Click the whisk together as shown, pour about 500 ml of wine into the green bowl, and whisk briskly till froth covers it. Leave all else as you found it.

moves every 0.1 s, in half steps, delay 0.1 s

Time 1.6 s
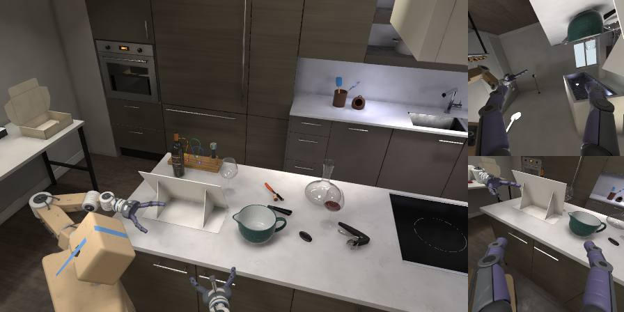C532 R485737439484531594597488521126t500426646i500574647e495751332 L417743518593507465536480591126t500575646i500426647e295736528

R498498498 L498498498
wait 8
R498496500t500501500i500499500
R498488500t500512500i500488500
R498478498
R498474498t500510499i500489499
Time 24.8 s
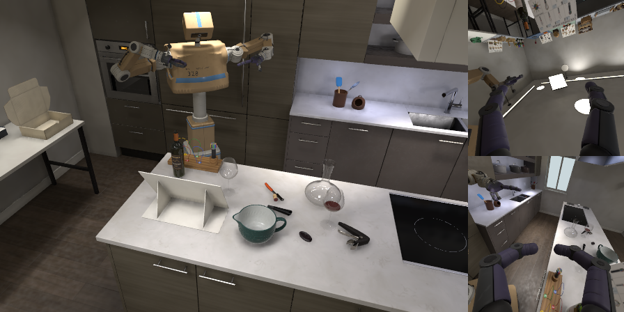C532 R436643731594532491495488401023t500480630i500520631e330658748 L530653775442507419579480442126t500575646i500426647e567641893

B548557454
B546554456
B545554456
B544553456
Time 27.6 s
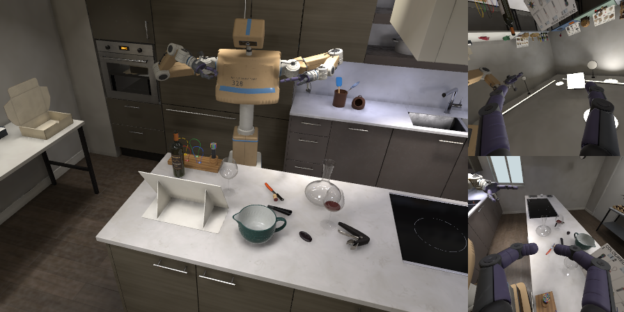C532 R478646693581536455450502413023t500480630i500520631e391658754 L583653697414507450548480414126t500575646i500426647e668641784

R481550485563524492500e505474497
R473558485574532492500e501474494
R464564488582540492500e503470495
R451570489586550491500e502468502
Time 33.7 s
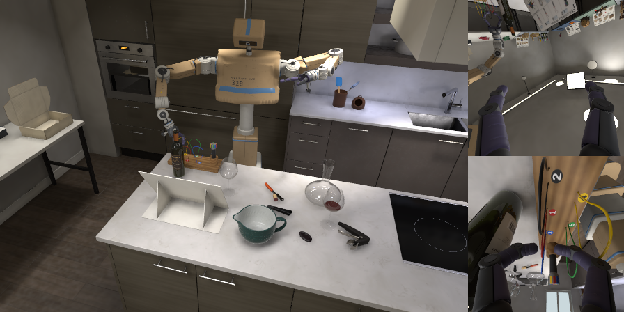C532 R426758695548587486528500596023t500480630i500520631e393663751 L583653697414507450548480414126t500575646i500426647e668640784

Ri500495500
Rt500503500i500495500
Rt500502500i500495500
Rt500503500i500495500
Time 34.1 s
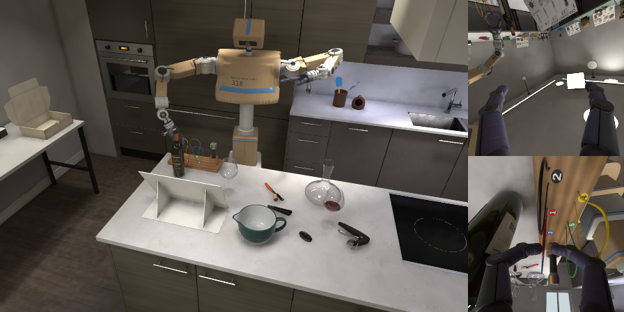C532 R426758695548587486528500596009t500487630i500513631e393663751 L583653697414507450548480414126t500575646i500426647e668640784

Rt500503500i500495500
Rt500504500i500495500
Rt500504500i500495500
Rt500504500i500496500
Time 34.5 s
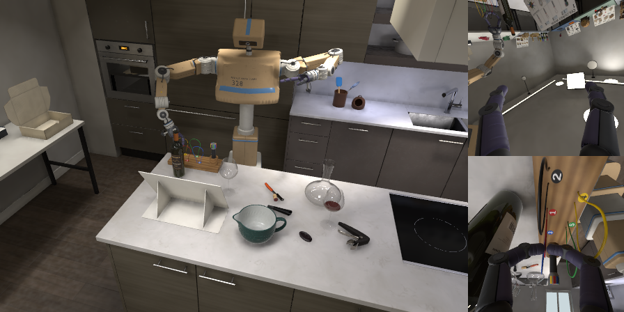C532 R426758695548587486528500596000t500491631i500508631e393663751 L583653697414507450548480414126t500575646i500426647e668640784

R500492502t500500499i500498499
R502484502t500502497i500495496
R502468502t500503497i500493496
R501448504t500504498
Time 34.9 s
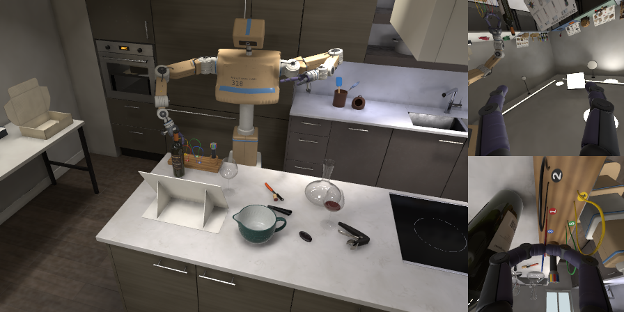C532 R426756695548587486528500596000t500492630i500506630e393662751 L583653697414507450548480414126t500575646i500426647e668640784

R501426504t500505498
R505412503t500505497i500492495
R506398501t500506497i500491495e494454515
R506390501t500506496i500490494
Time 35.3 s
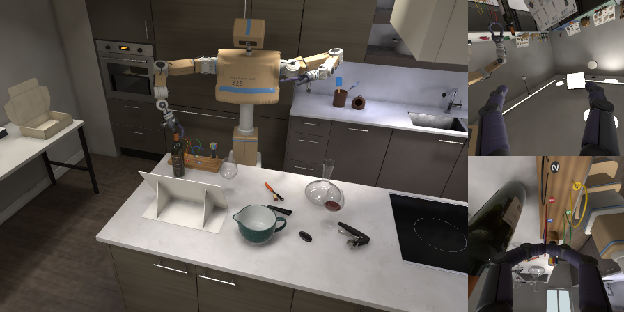C532 R426740695548587485528501596000t500493630i500506631e390656756 L583653697414507450548480414126t500575646i500426647e668640784

R510392502
R514394503
R531404501
R556426496
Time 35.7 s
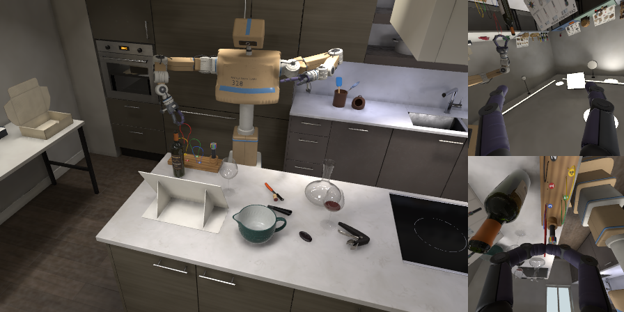C532 R428717695548587485528501596000t500493630i500506631e389648760 L583653697414507450548480414126t500575646i500426647e668640784

R579442494
R596452493
R602460493e523474462
R602464495e526474459
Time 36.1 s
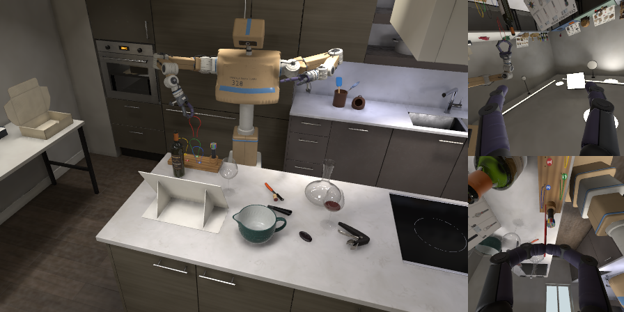C532 R446706693547587486528501596000t500493630i500506631e392643756 L583653697414507450548480414126t500575646i500426647e668640784

R592474494e528480457
R583486495e528484459
R562494498
R541498499
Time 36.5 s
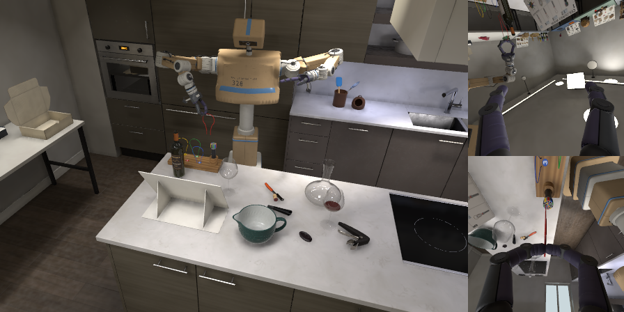C532 R465702691547587486528500596000t500493630i500505631e398638747 L583653697414507450548480414126t500575646i500426647e668641784

R522498501
R510498502
hold
hold
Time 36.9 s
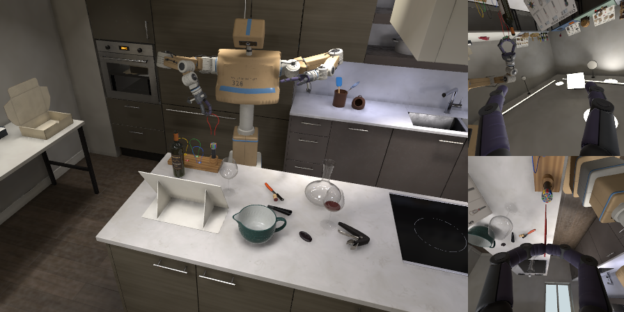C532 R470702691548587486528500596000t500493630i500505631e401637743 L583653697414507450548480414126t500575646i500426647e668641784

hold
R500498502
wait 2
R499498504
R499504504
R497514503500500498500
R497528503
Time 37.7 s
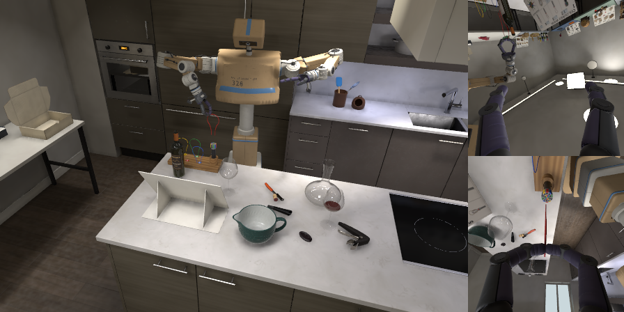C532 R470703691548587486528500596000t500493630i500505631e401637743 L583653697414507450548480414126t500575646i500426647e668641784

R496542501501500496500
R495548503
R495544503500500498500
R497530503
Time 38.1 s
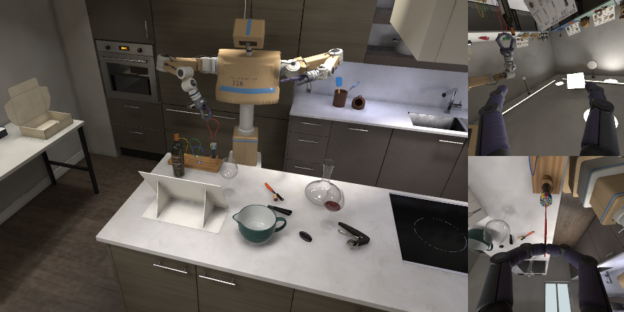C532 R469711691550586487527499596000t500493630i500505631e400642742 L583653697414507450548480414126t500575646i500426647e668641784

R500516502
R500506502
R499502504
R499500504
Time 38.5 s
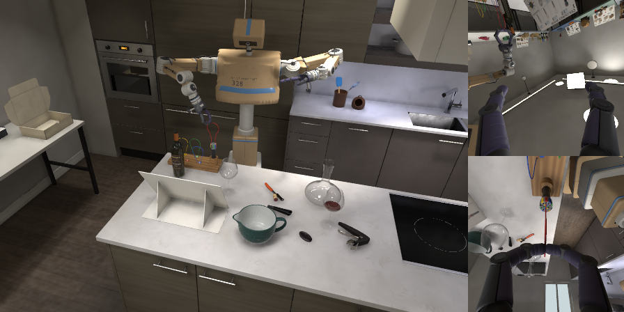C532 R469716691550586487527499596000t500493630i500505631e399645742 L583653697414507450548480414126t500575646i500426647e668640784

hold
R500498502
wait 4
R497498503
hold
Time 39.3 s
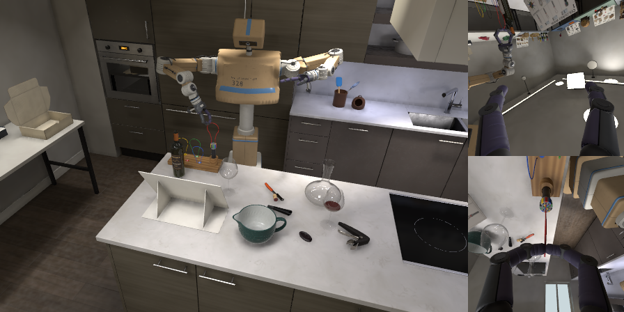C532 R469716691550586487527499596000t500493630i500505631e399645742 L583653697414507450548480414126t500575646i500426647e668641784

hold
hold
R500500502
R498502502
R498506502500498500500
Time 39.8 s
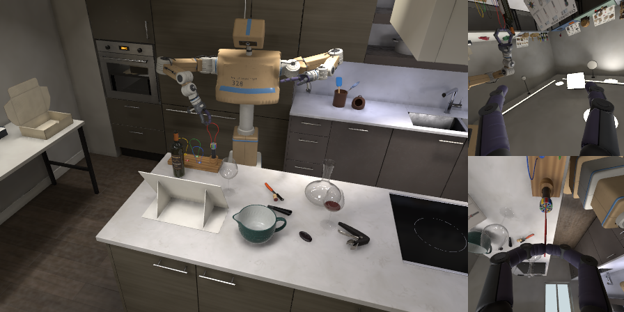C532 R469717691550586487527499596000t500493630i500505631e399645742 L583653697414507450548480414126t500575646i500426647e668641784

R500508502
R499508504
R499508504
R499508504
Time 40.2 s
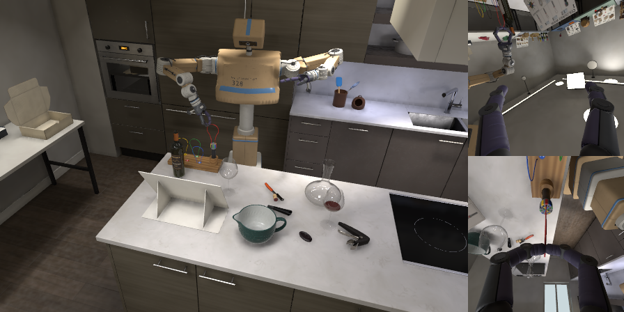C532 R469719691550586488527498596000t500493630i500505631e399646742 L583653697414507450548480414126t500575646i500426647e668641784

R500508502
R500508502
R499510504
R499510504
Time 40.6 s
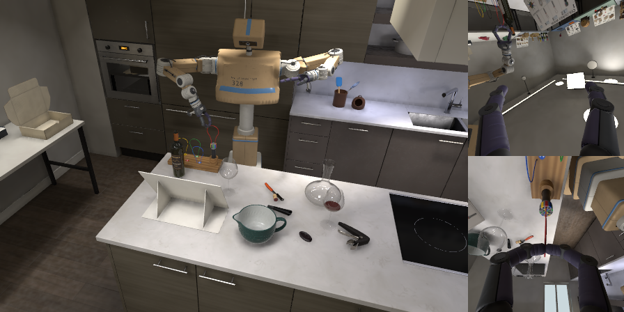C532 R469721691550586488527499596000t500493630i500505631e399647741 L583653697414507450548480414126t500575646i500426647e668641784

R497508503
R498508502
R500512502
R499514504
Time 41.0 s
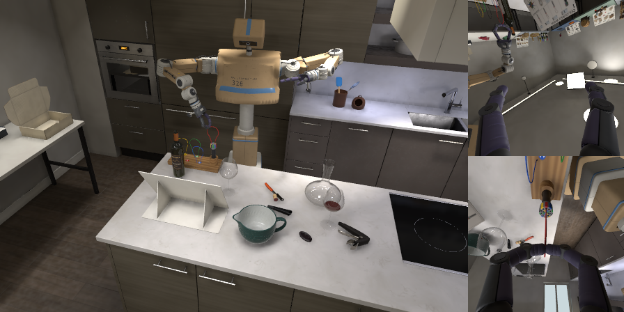C532 R469723691550586487527499596000t500493630i500506630e399648741 L583653697414507450548480414126t500575646i500426647e668640784

R497516503t500505498i500491496
R497518503t500503499i500495498
R498498502500500500500
hold
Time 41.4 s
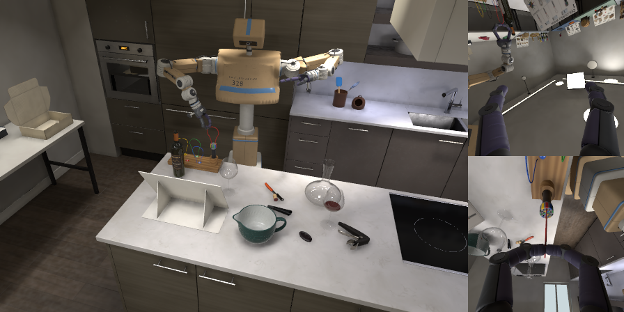C532 R469723691550585487527499596000t500493628i500506629e399649741 L583653697414507450548480414126t500575646i500426647e668641784

R500498502500500500500
Rt500504498i500493497
hold
R499500504t500505498i500492496
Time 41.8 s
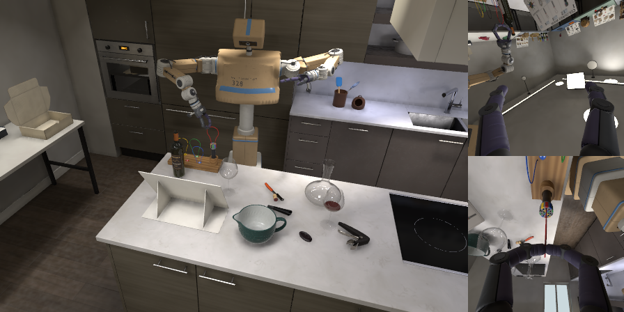C532 R469723690550586487527499596000t500493629i500506630e399649741 L583653697414507450548480414126t500575646i500426647e668641784

Rt500505497
R499500504502500500500t500503499i500496498
Rt500499500i500500499
Rt500497500i500502500
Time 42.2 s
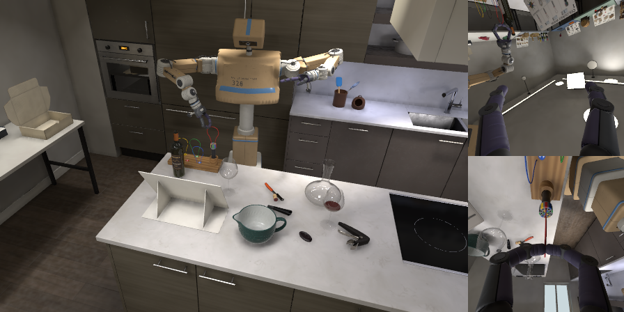C532 R469723691550586488526498596000t500493630i500506630e400648741 L583653697414507450548480414126t500575646i500426647e668641784

Rt500495500i500505500
Rt500488500i500513500
Rt500489501i500513501
Rt500493500
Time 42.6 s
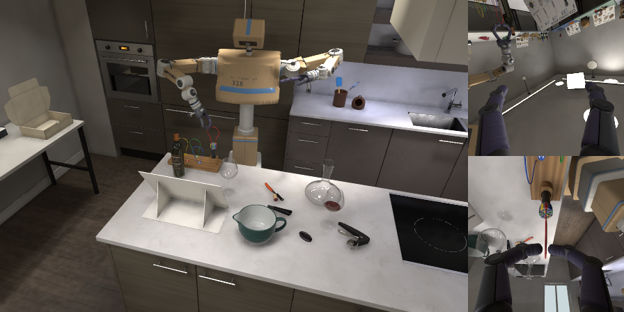C532 R469723691550586488527498596012t500484630i500513630e400649741 L583653697414507450548480414126t500575646i500426647e668641784

hold
Ri500502500
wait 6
R500496502
R498486502
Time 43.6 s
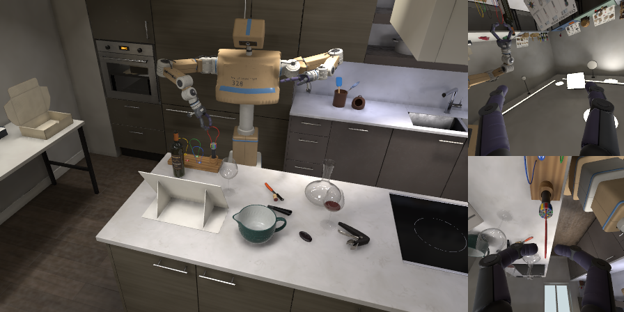C532 R469723691550586488527498596024t500480630i500520631e400648741 L583653697414507450548480414126t500575646i500426647e668641784

R497472503
R488462506
R476458507
R455470510
